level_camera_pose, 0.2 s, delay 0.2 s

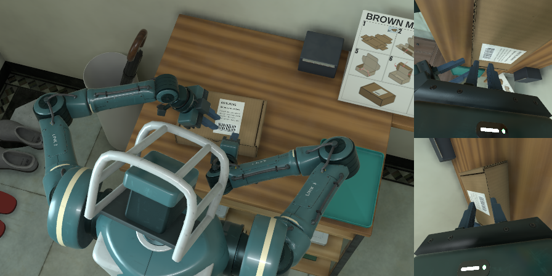R 29 1503 733, 19 59 78, -13 81 -58, 34. L -26 1479 790, 58 81 -4, 21 -10 97, 19. Base. Camera 1613, -3 89 45, 100 3 0
R507876433519559578487581442034 L494870448558581496521490597019 B500500500

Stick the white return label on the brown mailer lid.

R521863438515579560483562423047 L475860453558581495521490597038
